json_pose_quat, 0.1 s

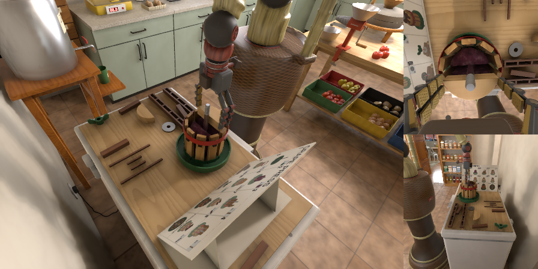R 445 261 201, -1 -1 -100, 21 -98 0, 116. Base. Camera 746 709 674, -35 -58 -73, -88 46 6
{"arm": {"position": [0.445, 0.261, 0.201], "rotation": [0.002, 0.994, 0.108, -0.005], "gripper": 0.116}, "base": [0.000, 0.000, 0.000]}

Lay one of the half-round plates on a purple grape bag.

{"arm": {"position": [0.444, 0.262, 0.189], "rotation": [0.002, 0.994, 0.108, -0.004], "gripper": 0.103}}
